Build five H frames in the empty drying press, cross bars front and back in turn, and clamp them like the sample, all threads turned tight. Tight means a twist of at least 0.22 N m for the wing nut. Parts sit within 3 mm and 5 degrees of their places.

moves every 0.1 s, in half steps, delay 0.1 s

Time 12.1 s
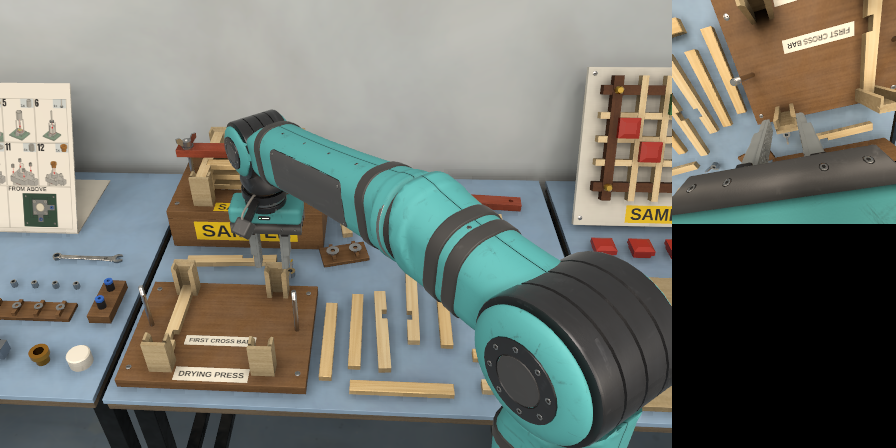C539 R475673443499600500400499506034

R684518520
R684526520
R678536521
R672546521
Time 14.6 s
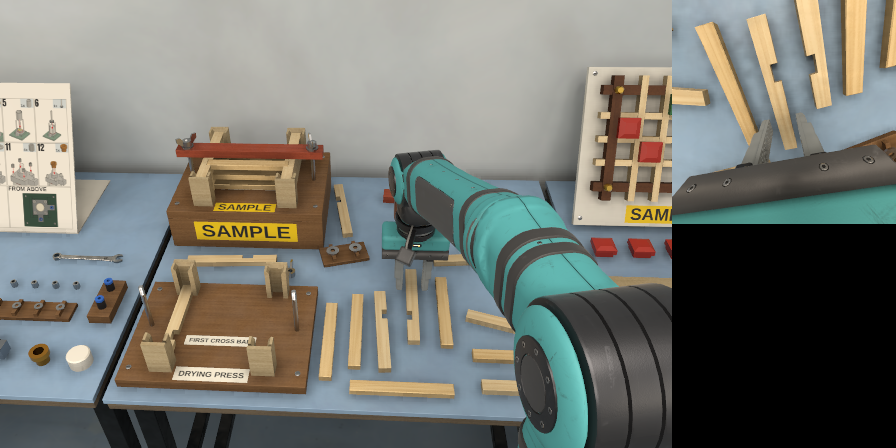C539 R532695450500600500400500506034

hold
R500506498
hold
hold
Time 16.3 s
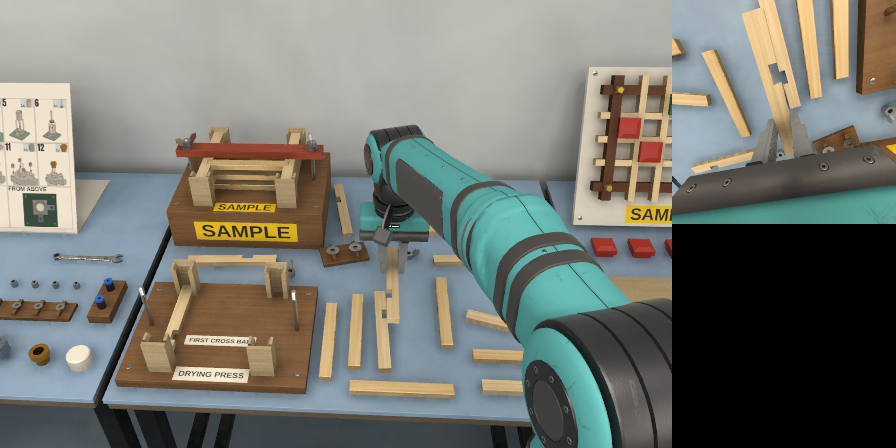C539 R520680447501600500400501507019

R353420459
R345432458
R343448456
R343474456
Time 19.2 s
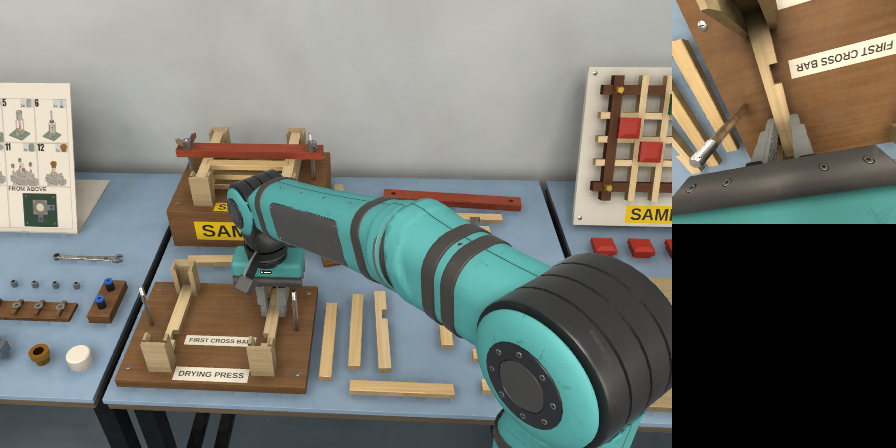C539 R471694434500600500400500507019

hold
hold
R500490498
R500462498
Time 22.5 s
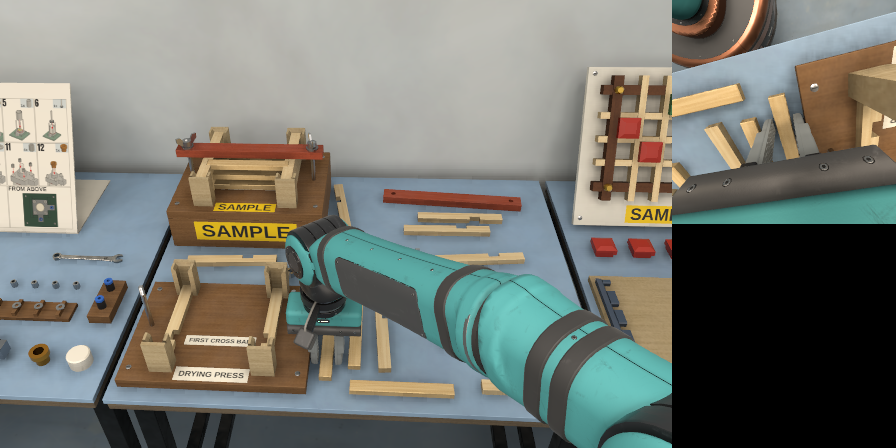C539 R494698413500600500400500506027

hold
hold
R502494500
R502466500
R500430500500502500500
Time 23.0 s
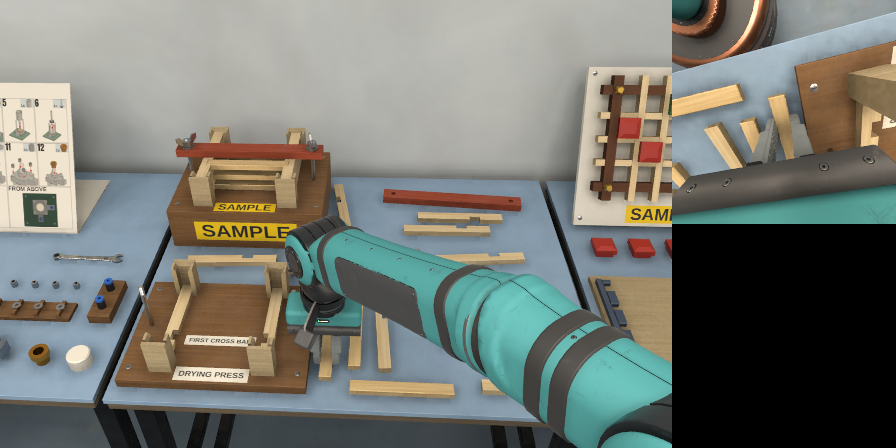C539 R494698413500600500400500507019

R492388501500516500500
R480360501500534500500
R454348504500556500500
R426352508500574500500
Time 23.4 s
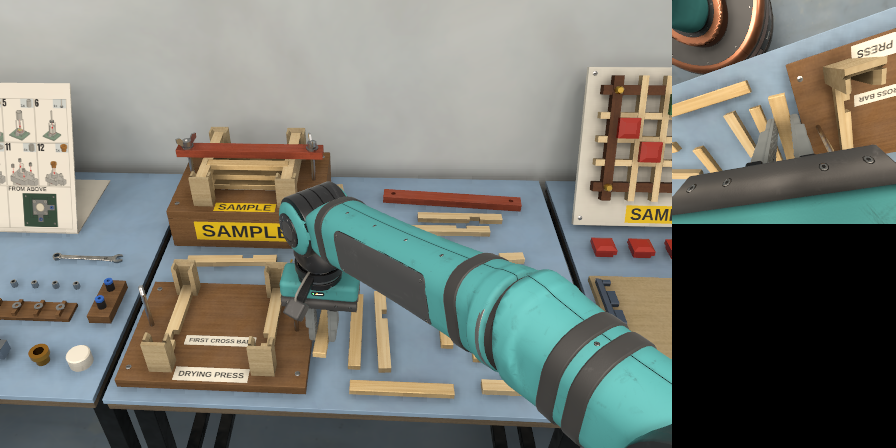C539 R493681413500600500401500517019

R394374512500590500500
R369402517498598501500
R351440521498602501500
R342474521498604501500
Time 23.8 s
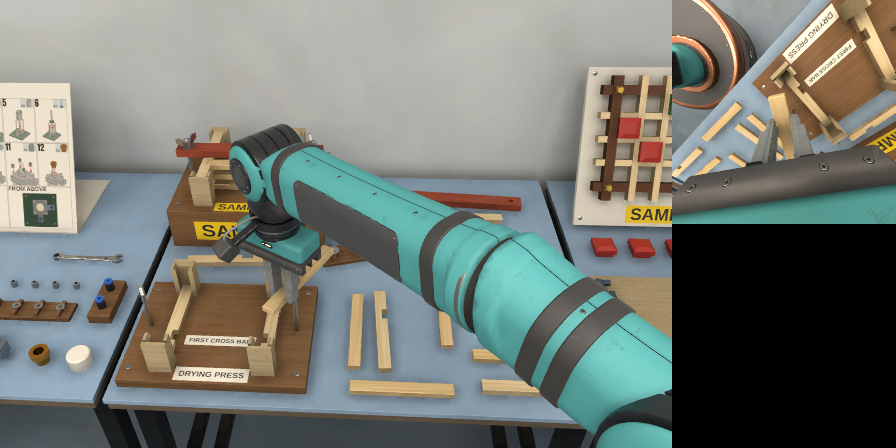C539 R477662415500600500420500560019

R343516520500604500500
R348552520500604500500
R369590516499596502500
R396616512499586502500
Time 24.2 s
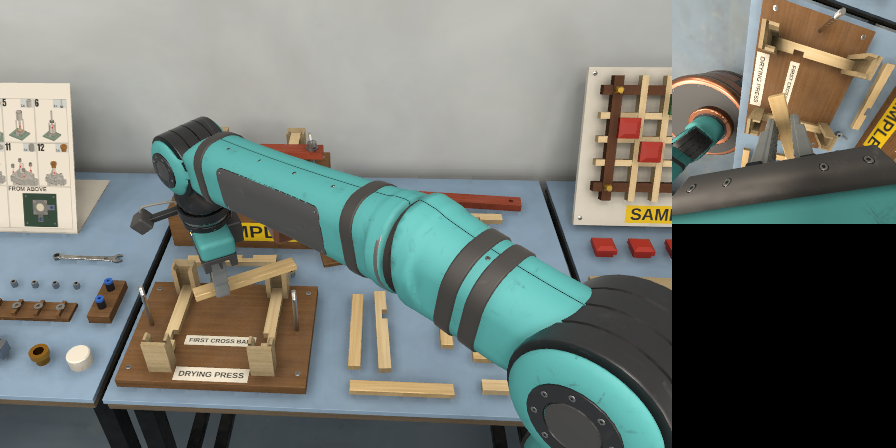C539 R452664419501600500465500594019

R431624507499568502500
R463612504500552502500
R484576501
R496540498500516500500
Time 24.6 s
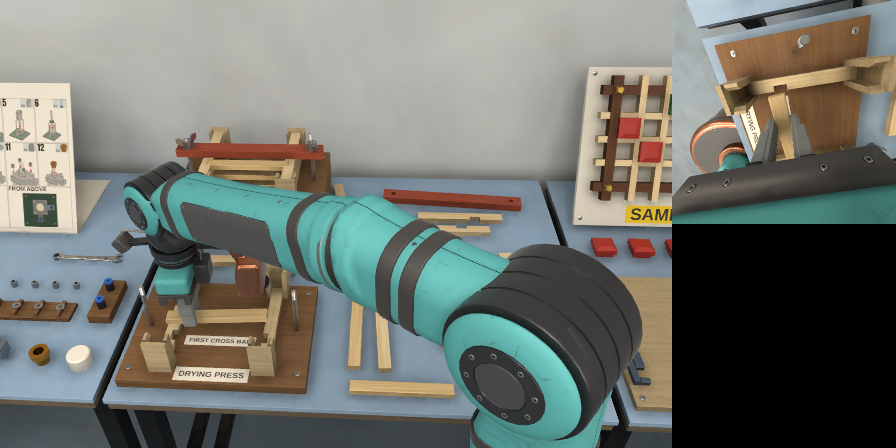C539 R441683420500600500502500600019

hold
hold
hold
hold
hold
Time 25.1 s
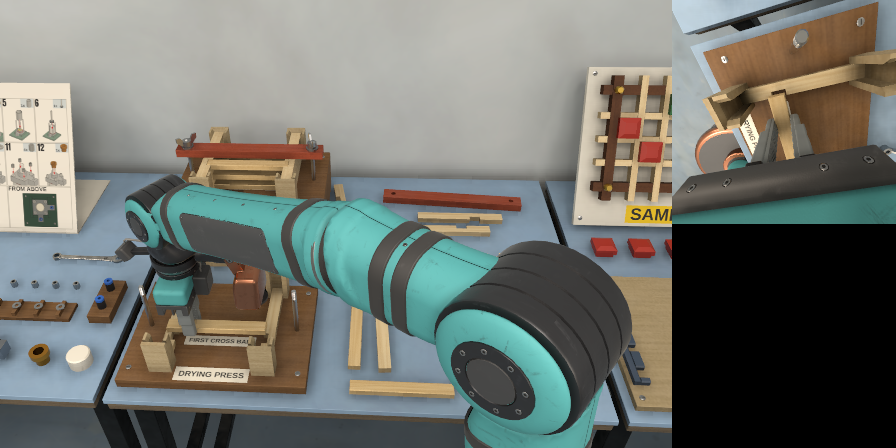C539 R440686420500600500507500600019

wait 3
R504512500502500502500
R504526500
R504532500
R502528500
R502522498
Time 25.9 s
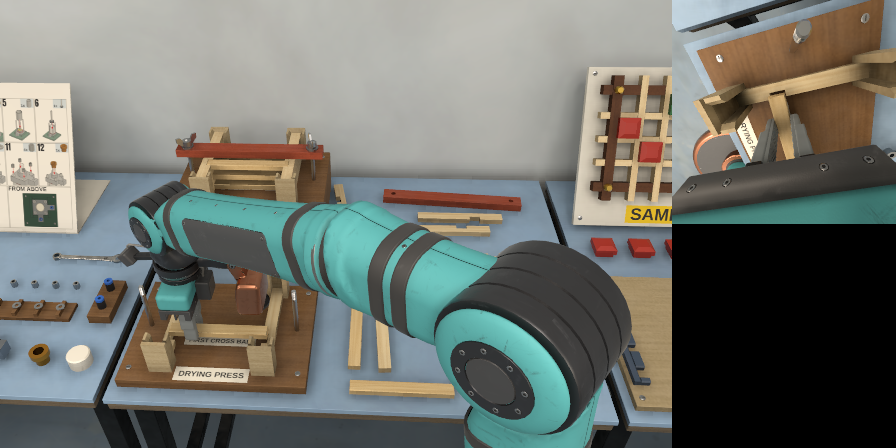C539 R440690420500600500507500600019

R502520498
R502514498
hold
hold
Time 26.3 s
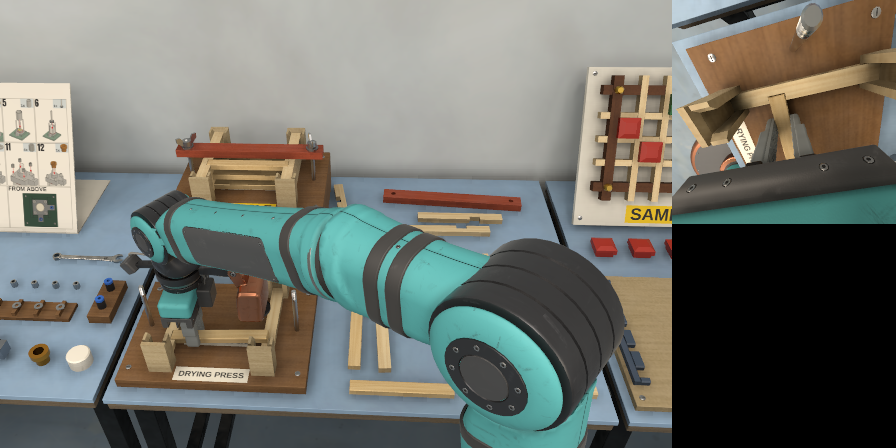C539 R440693420500600500506500600019

R502488498
R502472498
R502458498
R502452498
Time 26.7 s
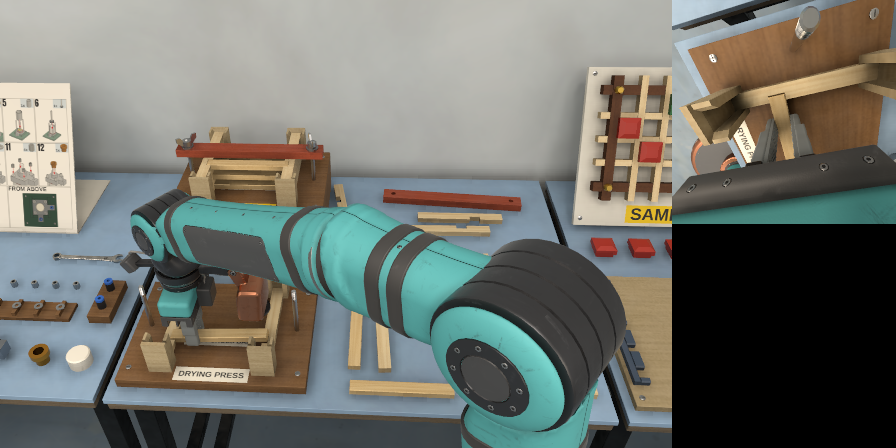C539 R440691420500600500507500600019

R502464498
hold
hold
R502494500
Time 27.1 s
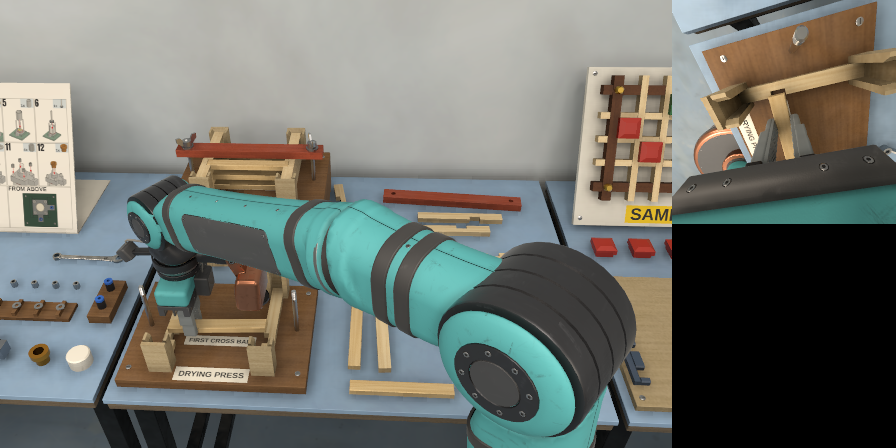C539 R440686420500600500507500600019

hold
hold
hold
R502514498500500506500
R502528498501500510500
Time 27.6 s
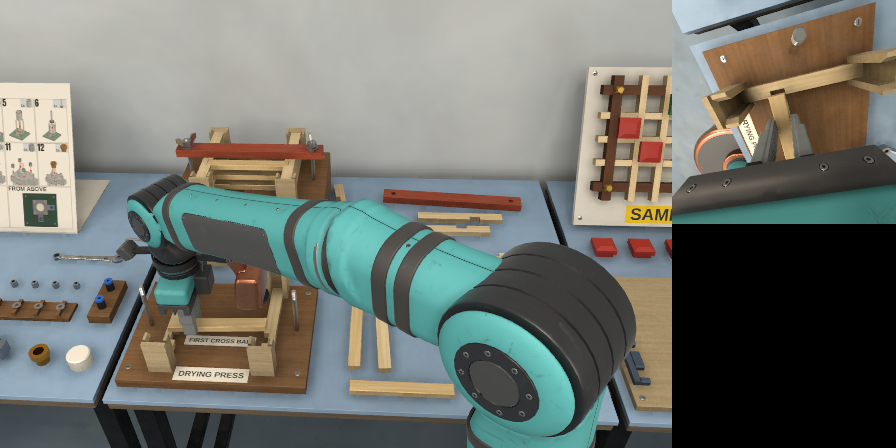C539 R440686421500600500507500600019

R502532498
R502526498
R500522498
R500520498
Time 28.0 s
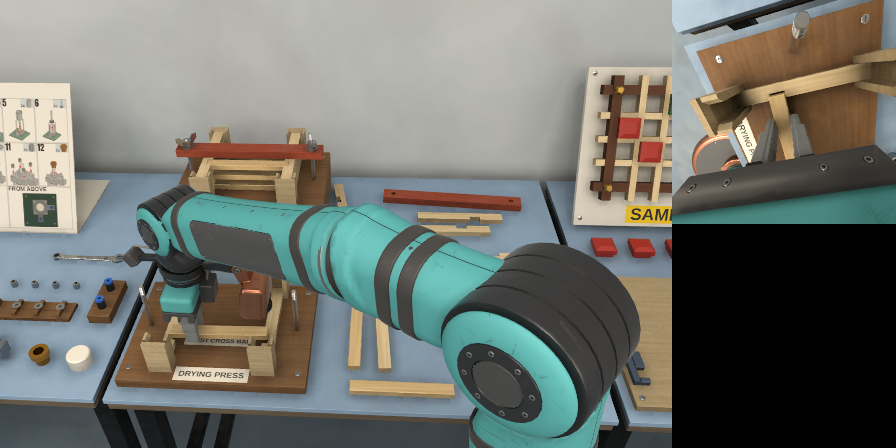C539 R440691421495600500507500600019

R500514500
R502508500500500502500
hold
hold
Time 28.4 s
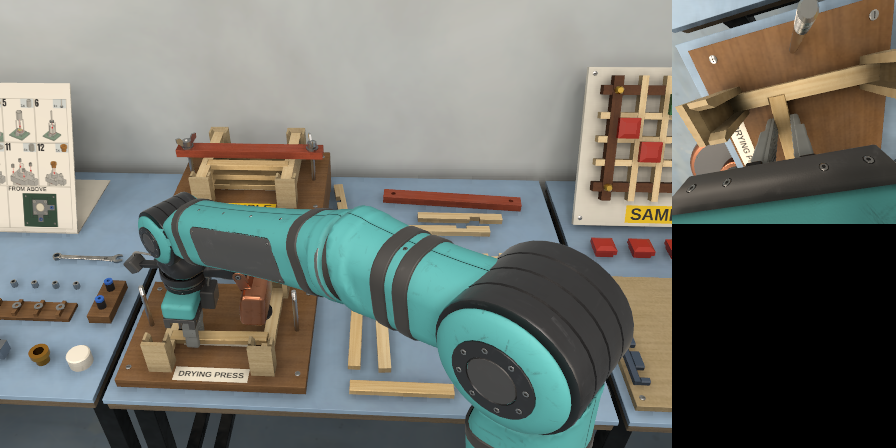C539 R440693421495600500506500600019

hold
R502498498500500500512
hold
hold
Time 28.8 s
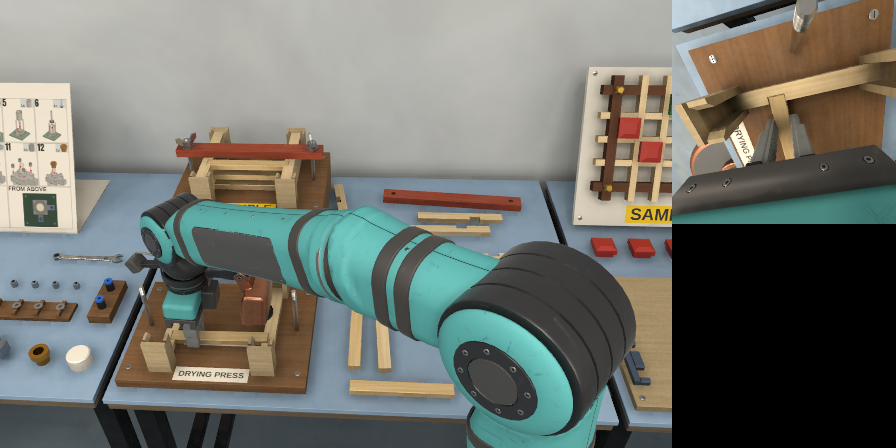C539 R440694421494600501506500600020

hold
R502492498
R504464500
R510432503
R535402522
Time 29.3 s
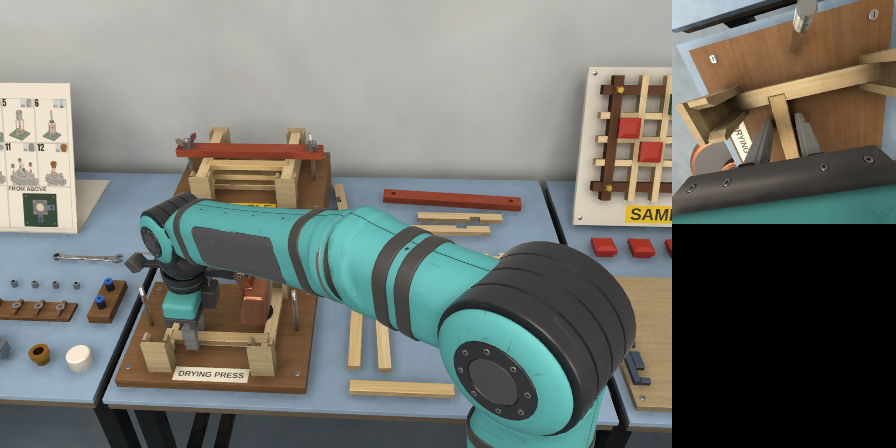C539 R440693421495600500507500600031

R565392542500500498500
R600406568
R624428584500500498503
R640454595
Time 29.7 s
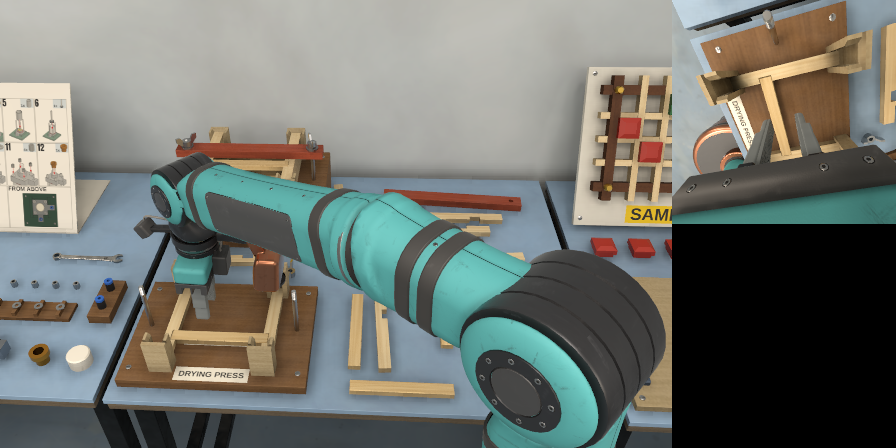C539 R448678426495600500506500600031

R647474599
R651488601502500498500
R653498601502500496500
R653506603
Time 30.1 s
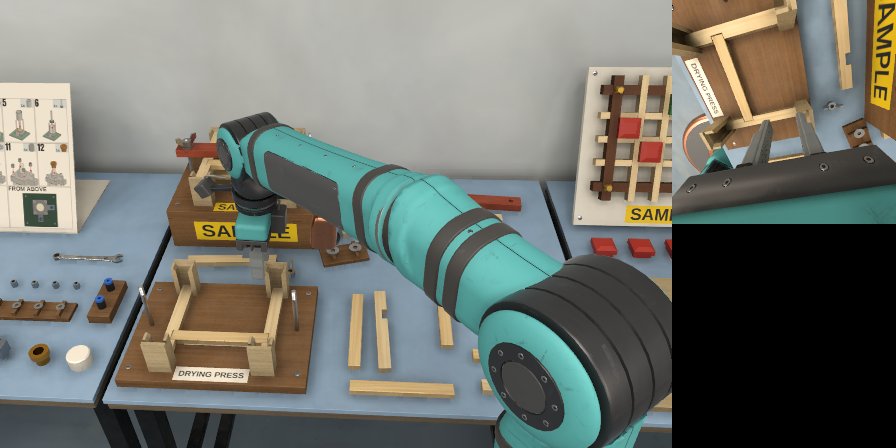C539 R470672441495600500506501600034

R653512603
R651516603
R650520601500500496500
R650524601
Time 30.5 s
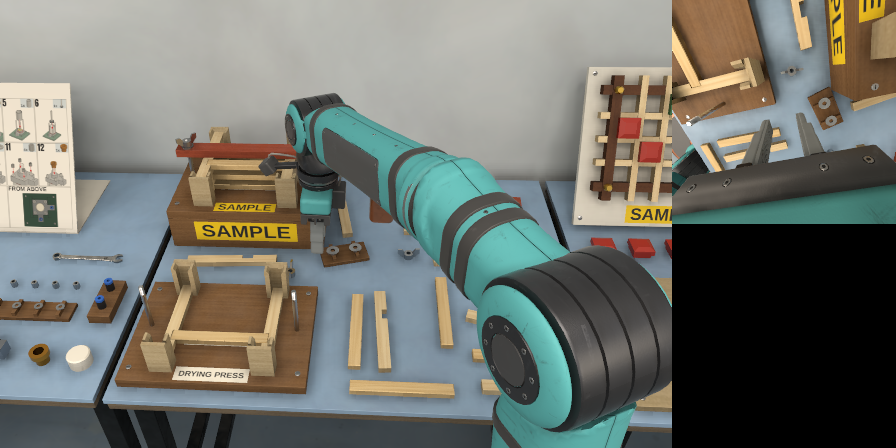C539 R494673458496600500506500600034

R650526601
R650530601502500496500
R650532601
R650534601
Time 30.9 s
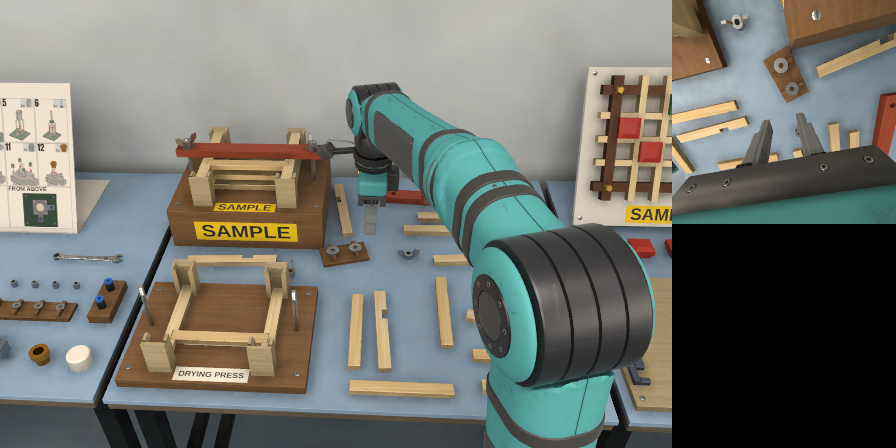C539 R517677474497600499506501600034

R648536601502500496500
R646536600
R640536596
R625534585
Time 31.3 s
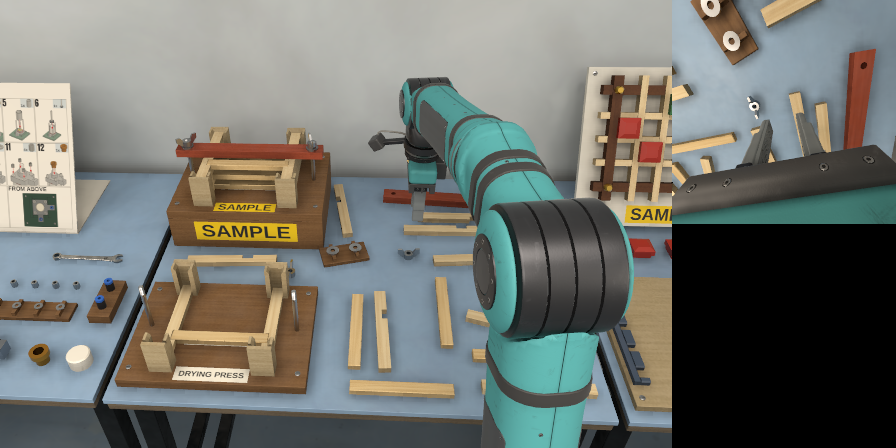C539 R540683490499600500506500600034

R604530570
R569520544
hold
R512502507
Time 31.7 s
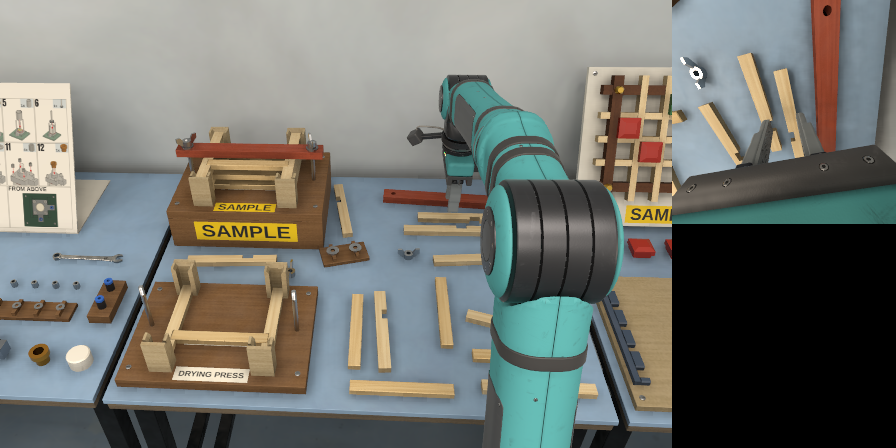C539 R558688502499600500506500600034

hold
hold
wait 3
R496498498
hold
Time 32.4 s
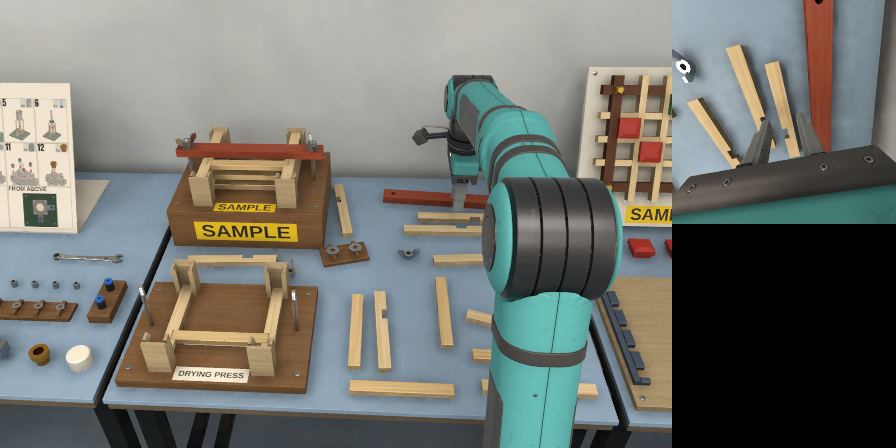C539 R559688503500600500506500600034

R496498498
hold
hold
R498516498
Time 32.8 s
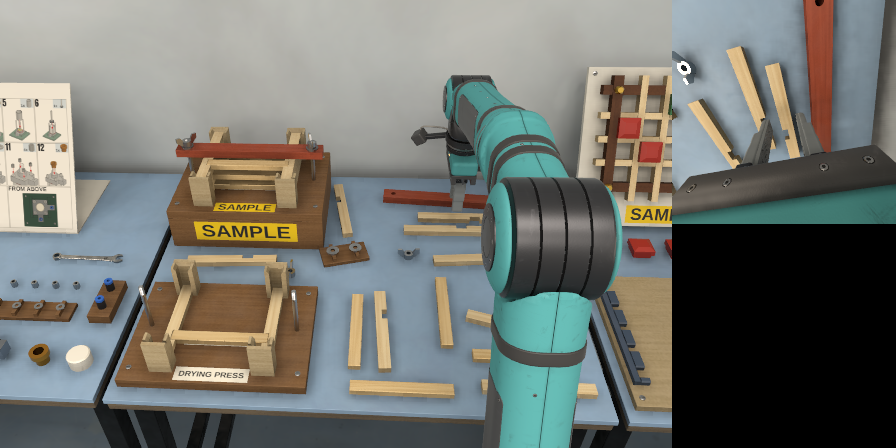C539 R559688503500600500506500600034

R498536498
R498548498
R498548498500502498500
R500534498
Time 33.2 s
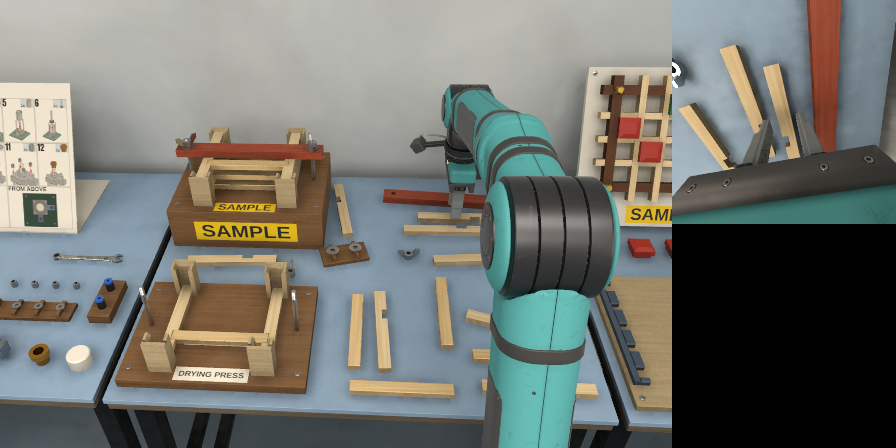C539 R559694503500600500506500600034

R500524498
R500512498500500500500
hold
hold
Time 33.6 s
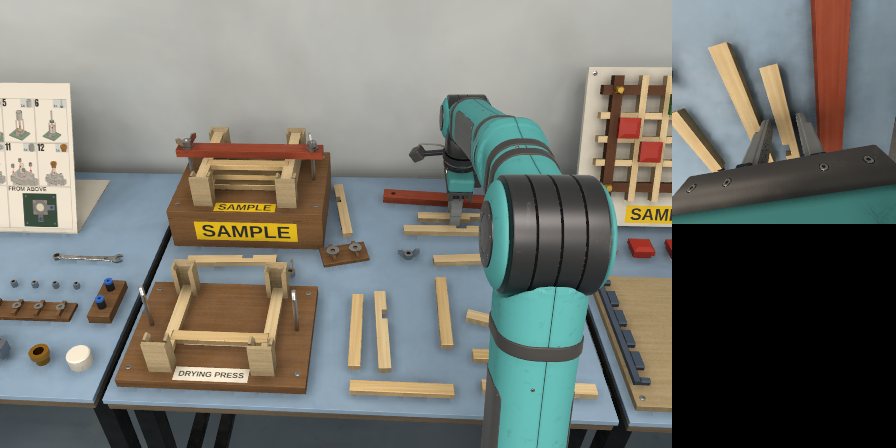C539 R559698503500600500507500600034

hold
R500498500500500500477
hold
hold
hold
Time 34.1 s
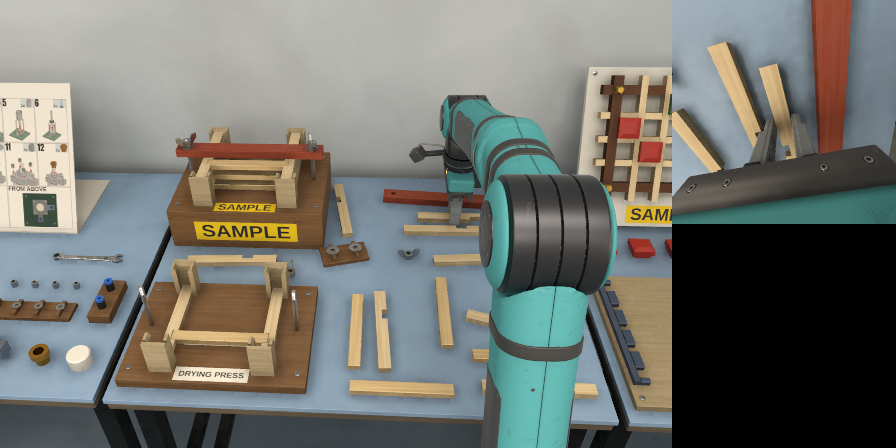C539 R559698503500600500507500600020

R498494496
R490468493500496500500
R475442484500492500500
R440422462500484500500
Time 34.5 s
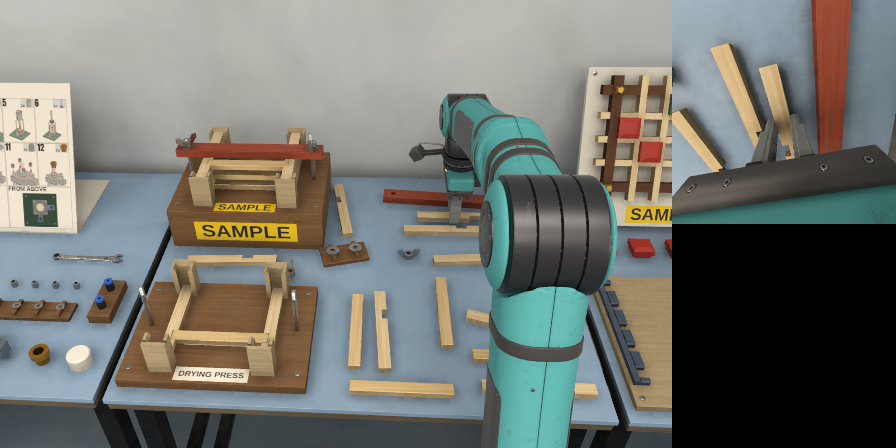C539 R558696503500600500506500600019

R405422441500474500500
R374430422500464500500
R357440413500458500500
R351448407500452502500
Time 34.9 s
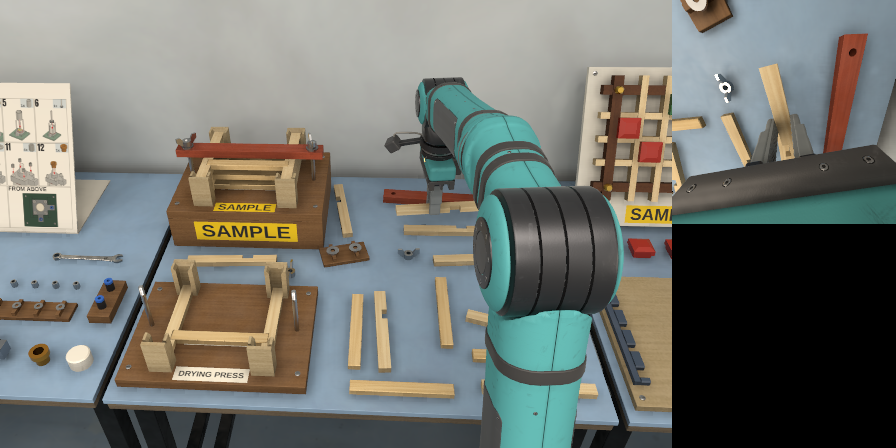C539 R543685494501600500491500600019

R348454406500448502500
R347460405500442502500
R345464404499440502500
R345466404499438502500
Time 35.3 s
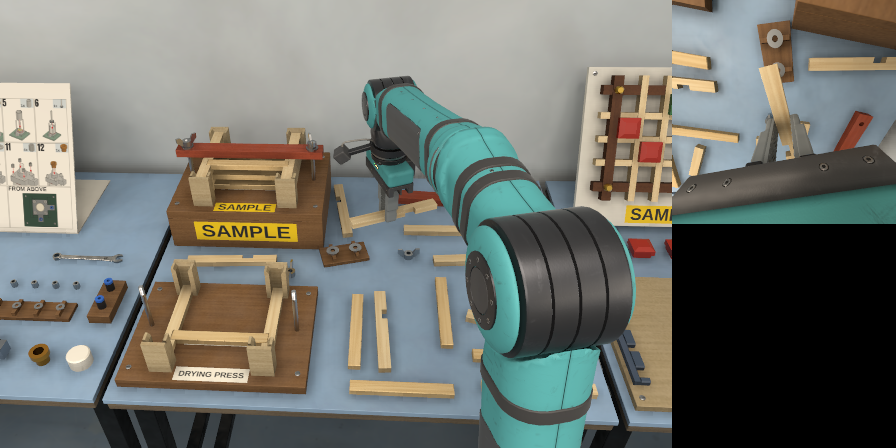C539 R519678480501600500464500593019

R345468405499436502500
R345470404499434502500
R345474404499434502500
R345476403499434502500
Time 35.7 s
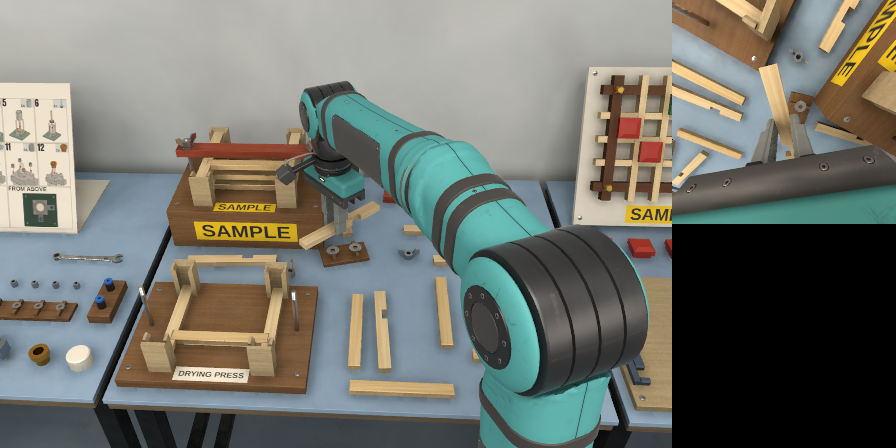C539 R495673465501600500434500575019

R344478405499436501500
R344480405498438501500
R344482403500440503500
R344488402499444503500
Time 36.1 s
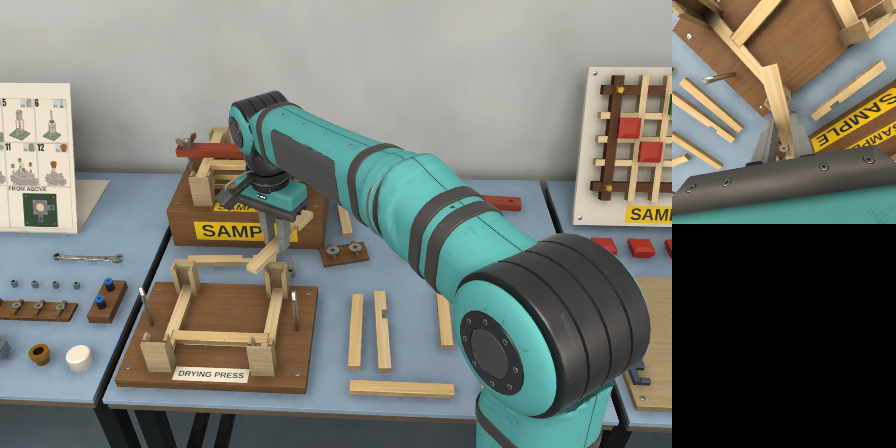C539 R470670450501600500412501548019

R345492402499446503500
R347498406499452503500
R354506410499458503500
R374520421499466502500
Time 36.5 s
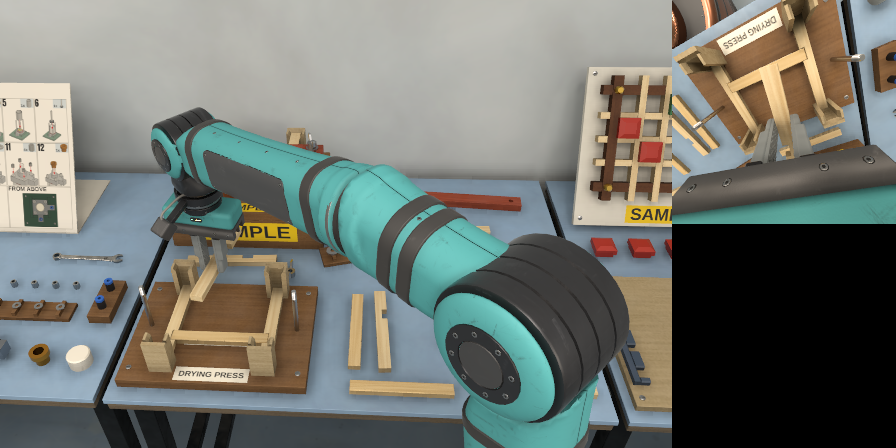C539 R446669435501600500402501521019

R401532439500474500500
R438530460
hold
R489506493500498502500
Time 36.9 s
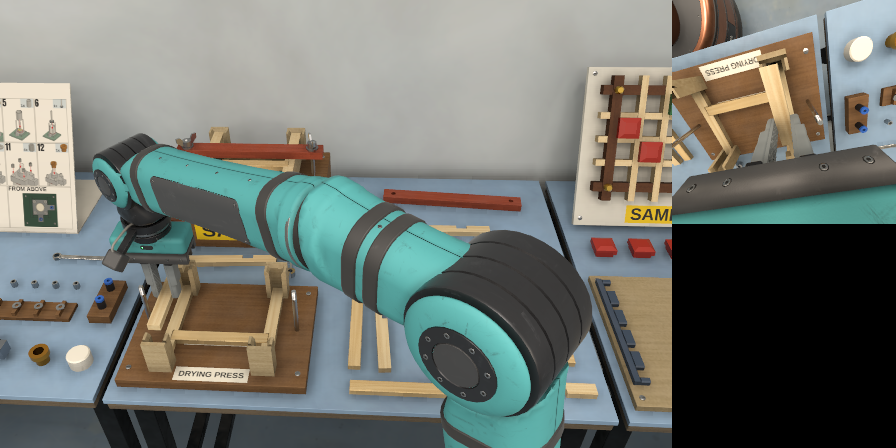C539 R431673426501600500400501507019

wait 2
R502498498
R502498498
hold
R504498498
R506498498
hold
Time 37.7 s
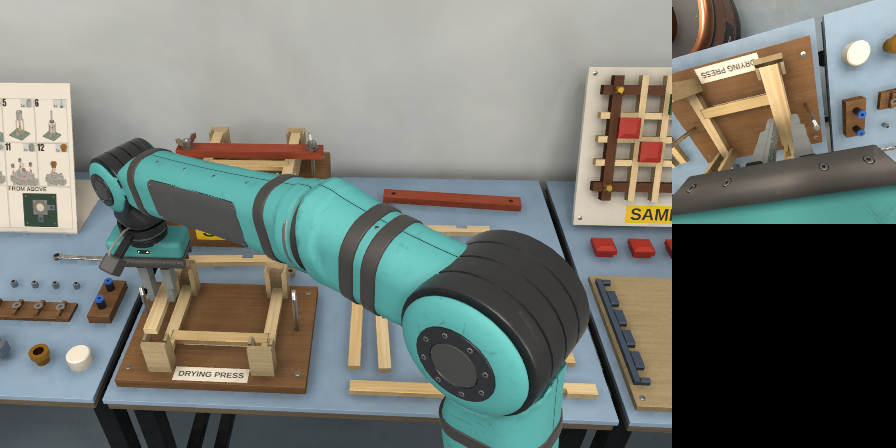C539 R430674425500600500400500507019

hold
hold
hold
R502508500
R502518498
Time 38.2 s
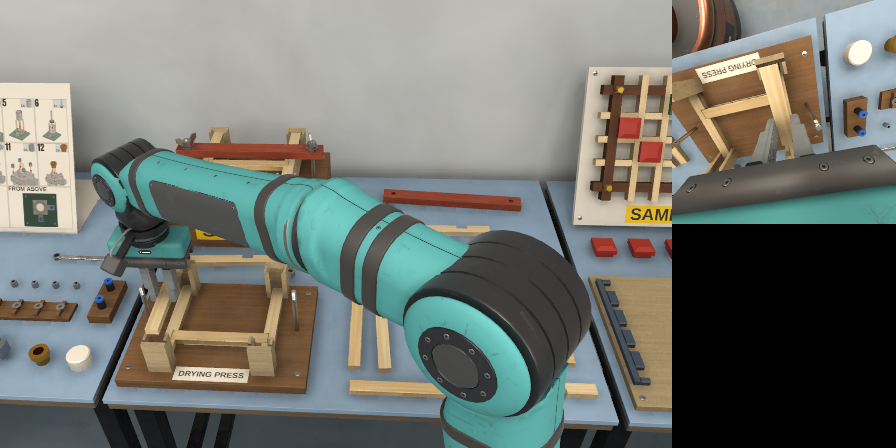C539 R430674425500600500400500507019

R502530498
R502538498
R502544498
R502548498
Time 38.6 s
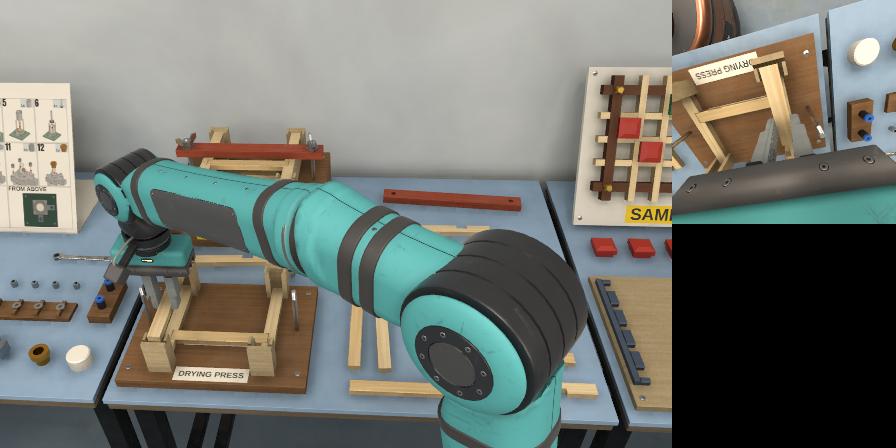C539 R430679425500600500400500507019

R502550498
R502550498
R502542498
R502528500
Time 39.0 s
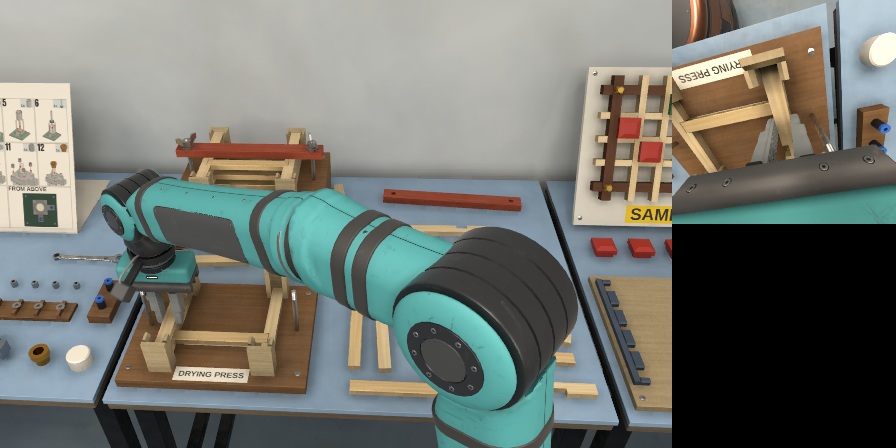C539 R430688425500600500400500507019

R502516500
hold
R502500498
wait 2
R502500498498500500512
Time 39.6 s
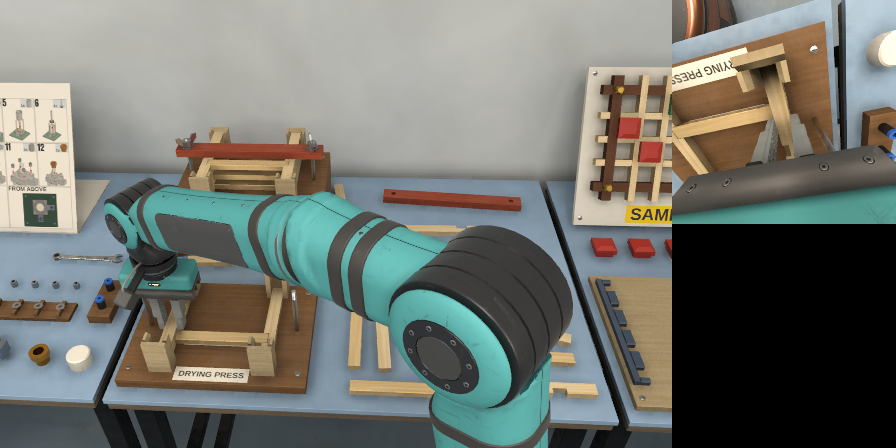C539 R430691425500600500400500507019

hold
hold
hold
R504478500
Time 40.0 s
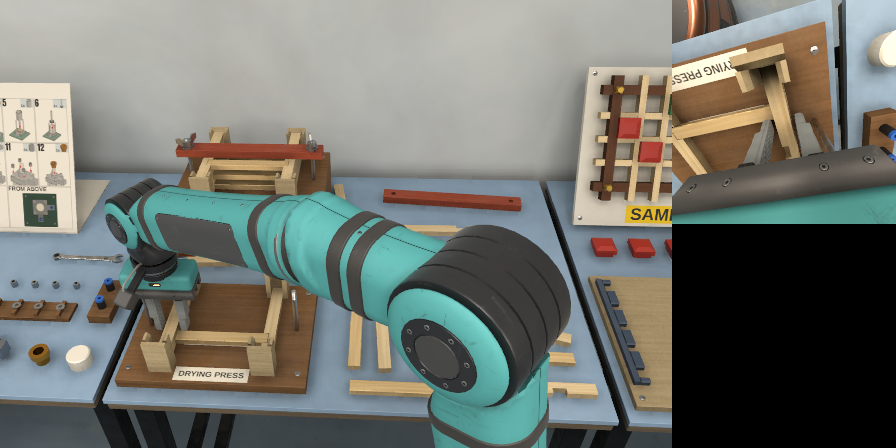C539 R430691425500600499400500507031

R506450500502502500500
R529424508502508500500
R565414520500518500500
R607420534500528500500
